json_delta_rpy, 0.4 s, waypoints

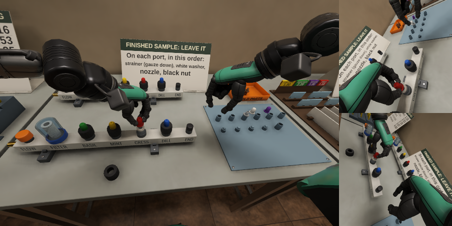R 368 -259 171, 0 0 -100, 82 57 0, 13, tips 15 27 124, 15 66 126, 7 43 74, -10 40 66, -22 39 59. L 429 -41 117, -1 -1 -100, -54 84 0, 10, tips 15 -35 124, 24 -61 125, 6 -59 125, -10 -43 56, -22 -42 51. Base. Head -19 36. Camera 149 -29 408, 67 -26 -69, -32 -95 5

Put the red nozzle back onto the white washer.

{"right": {"position": {"x": 0.0, "y": 0.0, "z": 0.1}, "grip": 0.14, "thumb": {"thumb_x": -0.1, "thumb_y": 0.0, "thumb_z": 0.0}, "index": {"index_x": 0.0, "index_y": -0.4, "index_z": 0.0}, "middle": {"middle_x": -0.1, "middle_y": 0.1, "middle_z": 0.2}, "ring": {"ring_x": -0.1, "ring_y": 0.4, "ring_z": 0.0}, "little": {"little_x": 0.2, "little_y": 0.2, "little_z": -0.1}}, "left": {"position": {"x": -0.5, "y": -0.2, "z": -13.6}, "grip": 0.00, "thumb": {"thumb_x": 1.4, "thumb_y": -8.1, "thumb_z": -2.5}, "index": {"index_x": -1.1, "index_y": 5.5, "index_z": -1.7}, "middle": {"middle_x": 0.0, "middle_y": 2.0, "middle_z": -0.4}, "ring": {"ring_x": -0.1, "ring_y": 0.6, "ring_z": 0.1}, "little": {"little_x": 0.4, "little_y": 0.0, "little_z": 0.0}}}
